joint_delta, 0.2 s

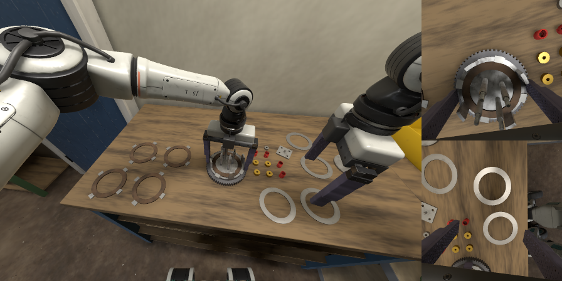R joints 119 66 -102 129 -72 94 -7, 332 -258 145, 0 1 -100, -94 35 0, 121. L joints 105 -2 -112 78 -70 72 -120, 449 -59 38, 0 0 -100, -24 -97 0, 127. Torso joints 306. Base. Head 0 46. Camera 151 0 456, 70 0 -72, 0 -100 0

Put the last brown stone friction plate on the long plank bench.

R498559507443482549394507 B500500500 E500499
